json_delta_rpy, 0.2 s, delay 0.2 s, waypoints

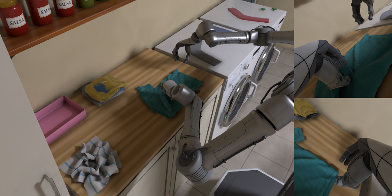R 717 -106 100, -3 18 -98, 98 18 0, 39, tips 14 23 134, 25 78 136, 6 78 135, -12 79 132. L 615 131 44, 25 -26 -93, -86 37 -34, 30, tips 15 -28 134, 25 -74 135, 7 -73 135, -11 -75 132. Base. Camera 54 969 915, 49 -56 -67, -76 -65 0

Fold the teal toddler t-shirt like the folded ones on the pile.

{"right": {"position": {"x": 10.2, "y": 3.5, "z": -6.0}, "rotation": {"roll": 0.0, "pitch": -0.1, "yaw": 0.0}, "grip": 0.37, "thumb": {"thumb_x": 0.4, "thumb_y": 0.3, "thumb_z": 0.1}, "index": {"index_x": 0.0, "index_y": -0.7, "index_z": 0.0}, "middle": {"middle_x": 0.0, "middle_y": 0.1, "middle_z": 0.0}, "ring": {"ring_x": 0.0, "ring_y": -0.7, "ring_z": 0.0}}, "left": {"position": {"x": 1.5, "y": 1.3, "z": -6.0}, "grip": 0.28, "thumb": {"thumb_x": 0.0, "thumb_y": 0.6, "thumb_z": -0.4}, "index": {"index_x": 0.0, "index_y": 0.2, "index_z": 0.0}, "middle": {"middle_x": 0.1, "middle_y": -0.8, "middle_z": 0.1}, "ring": {"ring_x": 0.0, "ring_y": -0.4, "ring_z": 0.0}}, "base": {"forward": 0.2, "left": 0.3, "turn_left": 0.0}}
